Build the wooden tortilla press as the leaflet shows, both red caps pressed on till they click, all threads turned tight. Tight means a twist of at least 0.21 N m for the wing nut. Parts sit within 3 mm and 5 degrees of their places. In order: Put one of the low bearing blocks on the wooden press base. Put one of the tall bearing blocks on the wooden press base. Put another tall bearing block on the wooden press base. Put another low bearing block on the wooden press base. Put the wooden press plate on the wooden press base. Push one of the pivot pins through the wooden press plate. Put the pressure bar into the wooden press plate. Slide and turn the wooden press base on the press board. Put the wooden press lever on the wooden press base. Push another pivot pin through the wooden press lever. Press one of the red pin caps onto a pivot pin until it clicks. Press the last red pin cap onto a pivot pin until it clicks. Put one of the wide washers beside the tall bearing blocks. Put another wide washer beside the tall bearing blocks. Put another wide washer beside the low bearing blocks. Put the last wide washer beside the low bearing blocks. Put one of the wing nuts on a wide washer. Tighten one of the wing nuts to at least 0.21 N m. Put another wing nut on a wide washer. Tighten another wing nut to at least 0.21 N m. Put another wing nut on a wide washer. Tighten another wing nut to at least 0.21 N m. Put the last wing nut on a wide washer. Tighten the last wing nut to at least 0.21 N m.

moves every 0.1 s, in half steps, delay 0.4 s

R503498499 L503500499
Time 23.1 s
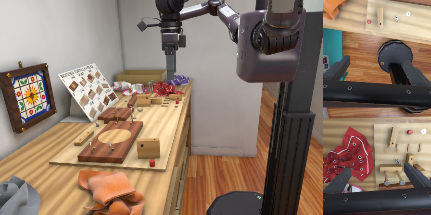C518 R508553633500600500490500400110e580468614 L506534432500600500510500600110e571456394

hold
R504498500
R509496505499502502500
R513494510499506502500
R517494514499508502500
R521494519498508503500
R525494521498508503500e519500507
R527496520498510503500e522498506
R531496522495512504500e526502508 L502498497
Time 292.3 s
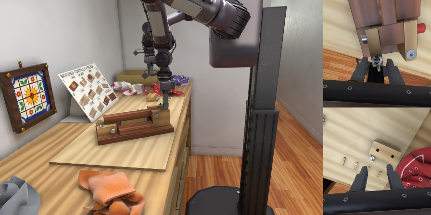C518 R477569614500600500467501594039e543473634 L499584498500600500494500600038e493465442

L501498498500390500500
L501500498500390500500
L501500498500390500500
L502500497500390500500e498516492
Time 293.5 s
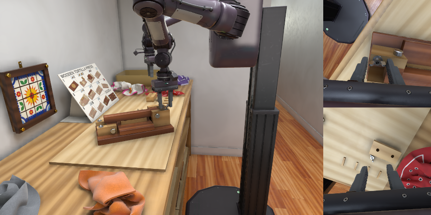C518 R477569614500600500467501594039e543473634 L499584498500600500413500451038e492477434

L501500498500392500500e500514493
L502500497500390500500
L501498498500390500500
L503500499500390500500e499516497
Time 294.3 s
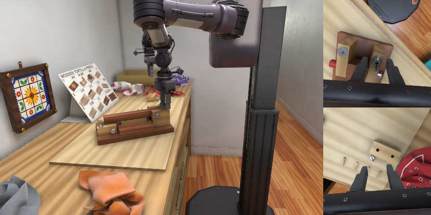C518 R477569614500600500467501594039e543473634 L499584497500600500557500418038e492485430

L503500499500390500500
L503498499500390500500e499506497
L502500497500390500500
L501498498500390500500
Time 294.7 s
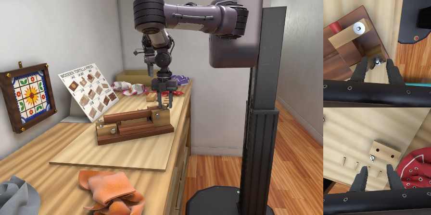C518 R477569614500600500467500594039e543473634 L499584497500600500599500488038e492488429

L502500497500398500462e500512496
L501500498500438500500
L503498499500478500500
L503498499
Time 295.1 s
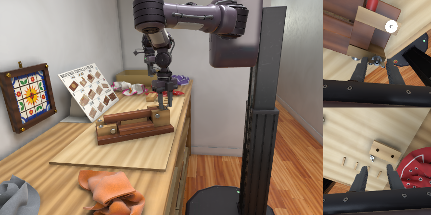C518 R477569614500600499467501594039e543473634 L499584498500600500582500557038e492488430

hold
hold
hold
hold
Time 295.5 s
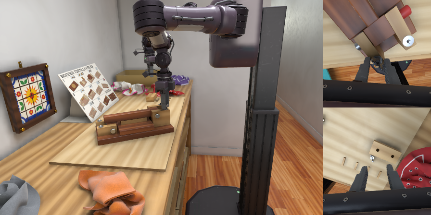C518 R477569614500600500467500594039e543473634 L499584497500600500536500593028e492490429

hold
hold
L502500497
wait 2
L502500497500546500500
L502500497500592500500
L502500497500608500500e499482502
L502500497500610500500
L502500497500610500500
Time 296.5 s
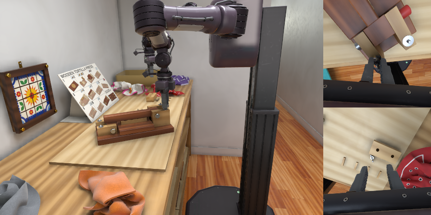C518 R477570614500600499467501594039e543473634 L499584497500600500536500593012e492490429

L502500497500610500500e500484504
L502500497500610500500
L504500498500612500500
L504500498500612500500e499482506
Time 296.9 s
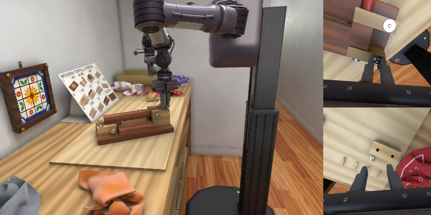C518 R477570614500600499467501594039e543473634 L499584497500600500585500552012e492487430

L504500498500610500500
L504500498500610500500
L504500498500610500500e500482512
L504500498500610500500
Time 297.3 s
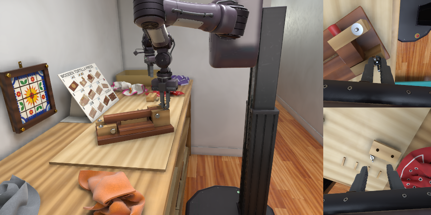C518 R477570614500600500467501594039e543473634 L499584497500600500592500462012e492484431

L504500498500610500500
L504500498500610500500e500480512
L504500498500610500500
L505500496500610500500
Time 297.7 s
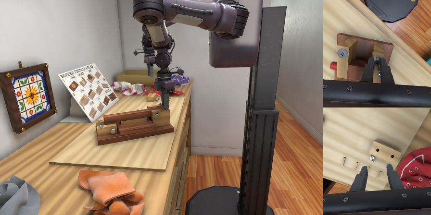C518 R477570614500600500467501594039e543473634 L499584497500600500534500406012e492480433

L505500496500610500500e501480514
L505500496500612500500
L505500496500612500500
L505500496500610500500e503480515
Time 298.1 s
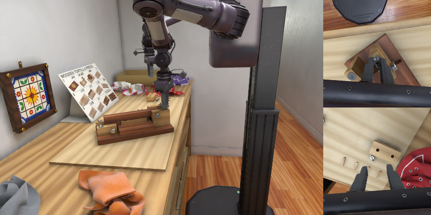C518 R477569614500600500467501594039e543473634 L499584498500600500453500412012e492476435

L502500497500610500500
L502500497500610500500e499502502
L502500497500610500500
L502500497500610500500e498502499
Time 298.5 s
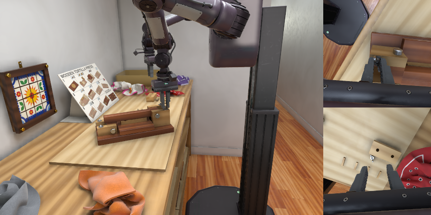C518 R477570614500600499467501594039e543473634 L499584498500600500406500466012e492471437

L502500497500610500500e498506499
L502500497500610500500
L502500497500602500526
L502500497500564500500
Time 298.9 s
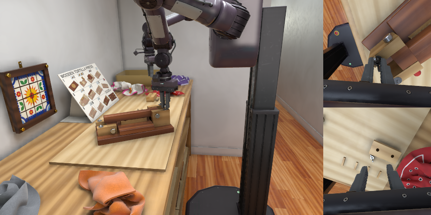C518 R477570614500600499467501594039e543473634 L499584498500600500412500547012e493469439

hold
L502500497500504500500
hold
hold
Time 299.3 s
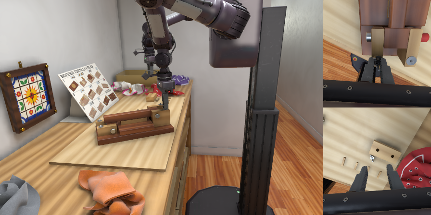C518 R477569614500600500467501594039e543473634 L499584497500600500475500597012e493468440

L503500499502492501500
L503500499502452501500
L501498498500412500500
L501498498500394500500e496518491
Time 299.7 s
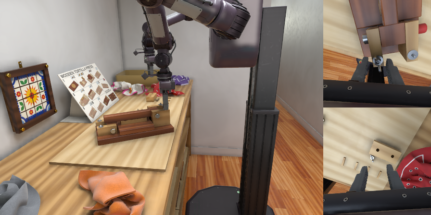C518 R477569614500600500467500594039e543473634 L499584497500600500494500600038e493468440

L501500498500390500500
L501500498500390500500
L504500498500390500500
L502498497500390500500e499520490
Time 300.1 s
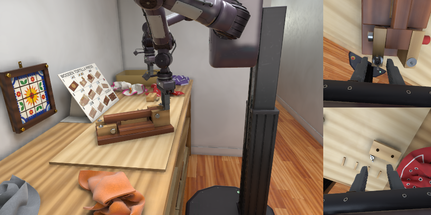C518 R477569614500600500467501594039e543473634 L499584497500600500460500592038e493470438

L501498498500390500500
L503500499500390500500
L503500499500390500500e499518495
L501500498499390502500
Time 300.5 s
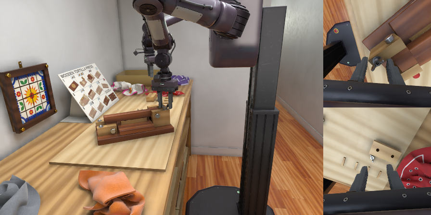C518 R477570614500600500467501594039e543473634 L499584497500600500405500532038e492475435

L501498498499390502500
L501498498500390500500
L502500497500390500500e500516493
L502500497500390500500
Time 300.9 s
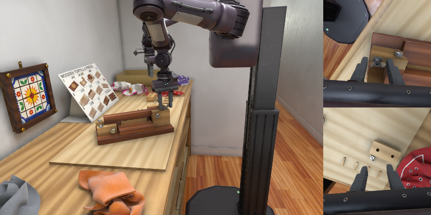C518 R477569614500600500467500594039e543473634 L499584497501600500413501451038e492479433

L503500499500390500500
L503500499500390500500e499514497
L501498498500390500500
L501498498499390502500
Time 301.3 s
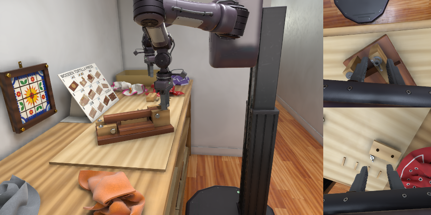C518 R477569614500600500467501594039e543473634 L499584497500600500478500403038e492483431

L502500497499390502500
L503500499500390500500e499496502
L503500499500390500500e498486503
L501498498500390500500
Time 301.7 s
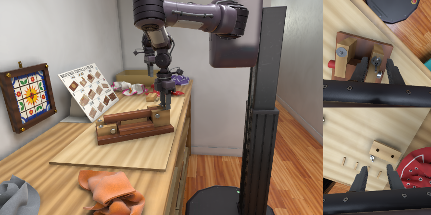C518 R477569614500600499467501594039e543473634 L499584497500600500557500418038e492486430

L501498498500390500500e500510496
L501500498500390500500e499494502
L504500498500390500500e499490506
L504498498500392500500
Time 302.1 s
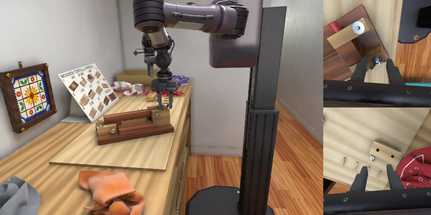C518 R477569614500600500467500594039e543473634 L499584497500600500597500477038e492487430

L503498499500398500462
L501500498502436501500
L502500497500478500500
L501498498500496500500
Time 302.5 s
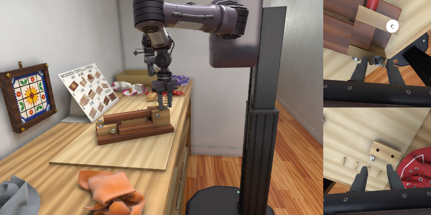C518 R477569614500600500467500594039e543473634 L499584497500600500576500565038e492487430

hold
hold
L502500497
hold
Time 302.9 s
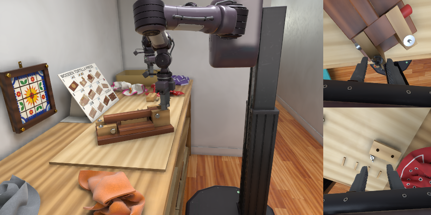C518 R477569614500600500467500594039e543473634 L499584497500600500536500593038e492489429

hold
hold
L502500497500546500500e499488502
L502500497500594500500
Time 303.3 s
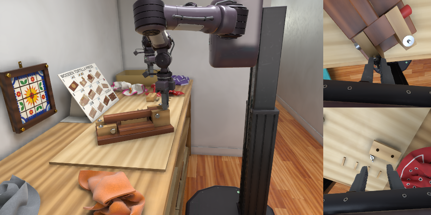C518 R477569614500600500467501594039e543473634 L499584497500600500536500593012e492489429

L502500497500610500500
L501500498500610500500e499482506
L501500498500610500500
L503500499500610500500
L503500499500610500500e498480511
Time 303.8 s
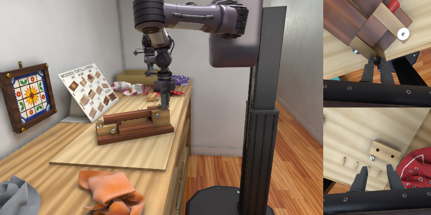C518 R477569614500600499467501594039e543473634 L499584497500600500565500576012e492487430

L504500498500610500500
L504500498500610500500
L504500498500610500500e500484512
L504500498500610500500
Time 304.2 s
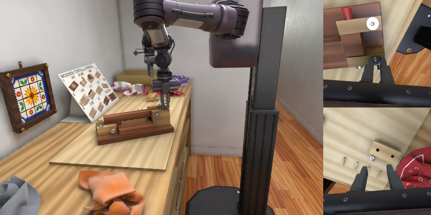C518 R477569614500600500467500594039e543473634 L499584497500600500600500502012e492484431

L504500498500610500500
L504500498500610500500e500480512
L504500498500610500500
L504500498500610500500
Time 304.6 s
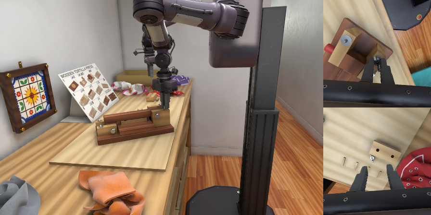C518 R477570614500600500467501594039e543473634 L499584497500600500569500428012e492480433

L504500498500610500500e501480510
L504500498500610500500
L505500496500610500500e500498500
L505500496500612500500
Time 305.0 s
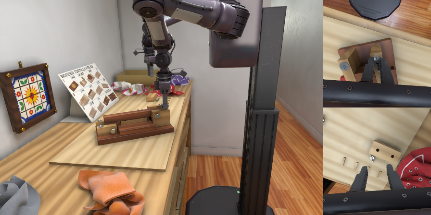C518 R477569614500600500467501594039e543473634 L499584497500600500493500400012e492475435

L505500496500612500500
L505500496500610500500e498506499
L505500496500610500500
L503500495500610500500
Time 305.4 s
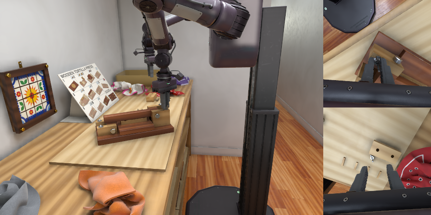C518 R477570614500600499467501594039e543473634 L499584498500600500421500438012e492473437

L502500497500610500500e499506497
L502500497500610500500
L502500497500610500500
L502500497500610500500
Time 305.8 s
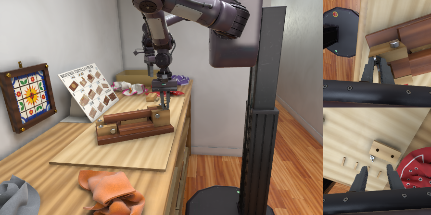C518 R477569614500600499467501594039e543473634 L499584498500600500400500507012e492472437

L502500497499602502526
L502500497499564502500
L502500497500522500500
hold
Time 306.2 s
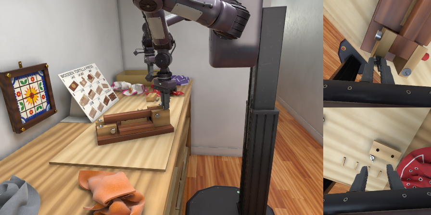C518 R477569614500600500467500594039e543473634 L499584497500600500447500585012e492471437

L501500498500500500500
hold
L501498498500492500500
L501498498500456500500
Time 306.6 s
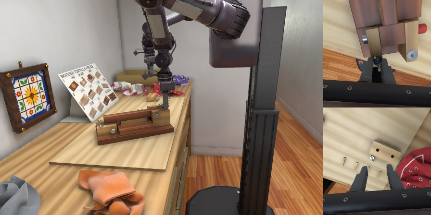C518 R477570614500600499467501594039e543473634 L499584497500600500493500600023e493469439

L503498499500420500500
L503500499500402500500
L501500498500398500500
L502500497500398500500e498518492
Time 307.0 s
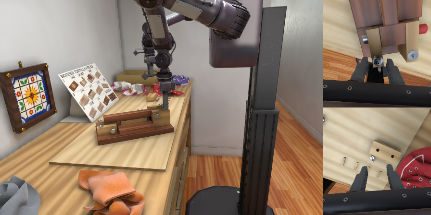C518 R477569614500600500467500594039e543473634 L499585497500600500493500600038e493469439

L501498498499398502500
L501500498499398502500
L501500498502398501500
L504500498502400501500e500516488
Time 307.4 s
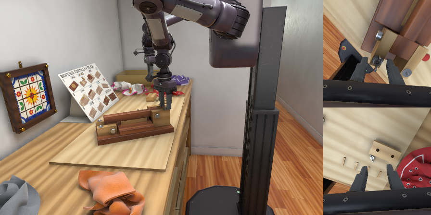C518 R477569614500600500467501594039e543473634 L499584497501600500430501572038e492474436

L504498498500400500500
L503498499500398500500
L501500498500398500500
L501500498500398500500e499514497
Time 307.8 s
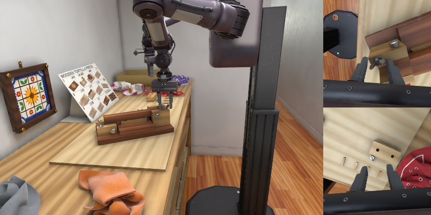C518 R477570614500600499467501594039e543473634 L499584497500600500400500502038e492478434

L501500498500406500462
L501498498500442500500
L502498497500480500500
hold
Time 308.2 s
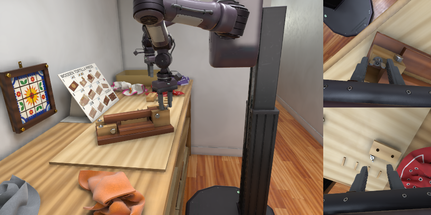C518 R477569614500600500467501594039e543473634 L499584497500600500426500432038e491482432

hold
hold
L501500498
hold
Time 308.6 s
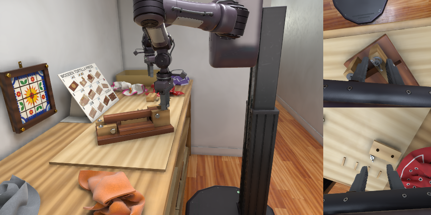C518 R477569614500600500467501594039e543473634 L499584497500600500464500407029e492483431

hold
L501500498500544500500
L501500498500588500500
L501500498500604500500e499482509
L501500498500604500500
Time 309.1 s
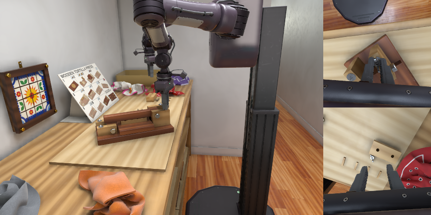C518 R477569614500600500467501594039e543473634 L499584497500600500464500407012e491483431

L501500498502604501500
L503500499502604501500e501480510
L503500499500606500500
L503500499500606500500
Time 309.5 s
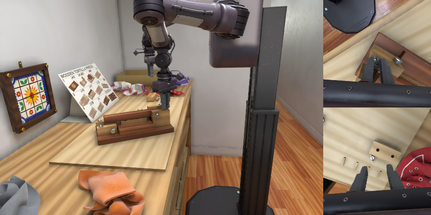C518 R477569614500600500467500594039e543473634 L499584497500600500422500438012e492481433

L503500499500606500500
L503500499500606500500
L504500500500606500500e501478514
L505500499500600500500
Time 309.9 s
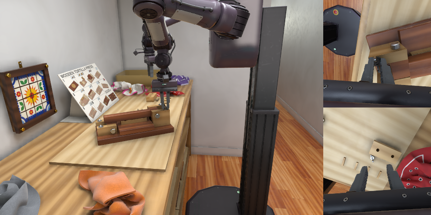C518 R477569614500600500467500594039e543473634 L499584497500600500401500512012e492476435

L505500499500564500500
hold
hold
hold
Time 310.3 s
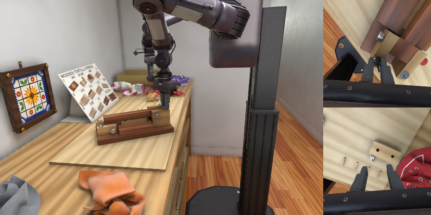C518 R477569614500600500467500594039e543473634 L499584497500600500438500579012e492473437

L504500498499502497518
L504500498499500497500
hold
hold
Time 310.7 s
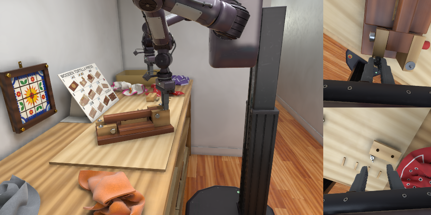C518 R477569614500600500467500594039e543473634 L499584497499600500461499592013e492471437

hold
hold
hold
hold
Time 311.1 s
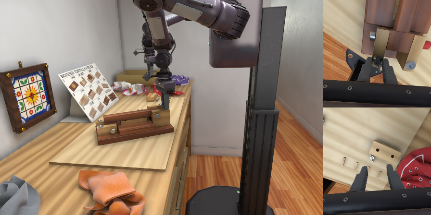C518 R477569614500600500467500594039e544473634 L499584497500600500461500592028e492471437

R498508480502504501494 L503480499
R492520458502510501500 L501458498499498502500
R485534434500514500500e454526480 L499444495499490502500
R479544416500518500500e443538474 L496442491500480500500
R476548410500520500500e438534464 L490460485501460498500
R477548408500520500500e435528453 L484482479500442500500
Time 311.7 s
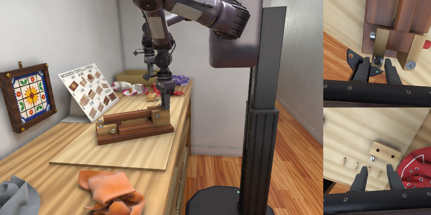C518 R476570612500600500468500595039e543474634 L499583497501600500461500592031e493470437

R477548408500520500500 L479494476500430500500
R477548408499520502500 L479498476500426500500
R478548411501520503500 L481498477500426500500e508510474
R478548414501518503500 L481498477500428500500e509508477
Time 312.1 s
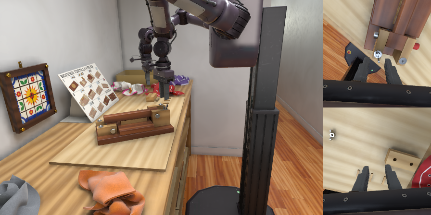C518 R472580596500600500481500598033e531480628 L498572496500600500446500584031e497465432

R480542422499516502500 L481498477499428502500e507510476
R485534434500514500500 L481498477499426502500e507512476
R491524456500510500500 L479498476500426500500e509512477
R494514474499506502500 L481498477500428500500e508512482
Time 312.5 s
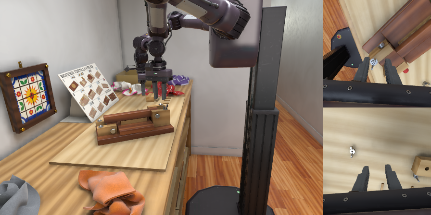C518 R467589579501600500494500600033e518487616 L494571492501600500413500550031e499467426

R499504490 L481498480500428500500e507512483
L480496479500428500500e506512485
L480498479499426502500e505510487
L480498479499426502500
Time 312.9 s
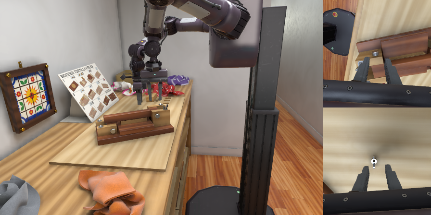C518 R462598563501600501506499600033e511493605 L489571486500600500400500496031e501470420

L481498477500428500500
L481498477500428500500
L480498479500426500500
L480498479500426500500e504506493
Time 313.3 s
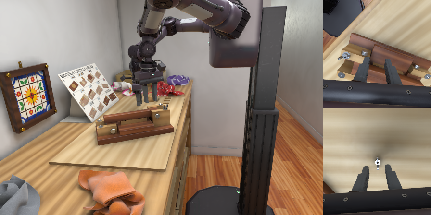C518 R462599561500600500508500600033e510494604 L483571481500600500421500438031e503472416

R502498501 L480498479500426500500
L480496479500428500500
L481498477500428500500
L481498477497426501500
